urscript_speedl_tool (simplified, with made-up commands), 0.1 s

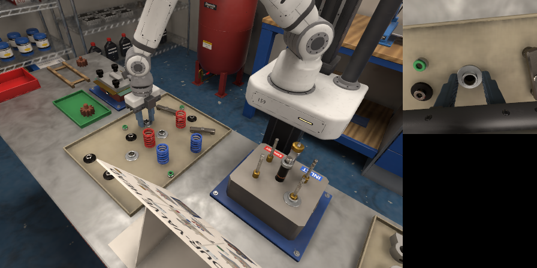R -163 550 649, 0 100 0, 65 -1 76, 37. Base. Camera 570, 4 68 73, 100 -6 0

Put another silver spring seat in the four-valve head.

speedl(in_tool([0.000, 0.000, 0.000, 0.00, 0.00, 0.00]), a=5)
rq_move(252)
set_base([0.000, 0.000, 0.00])
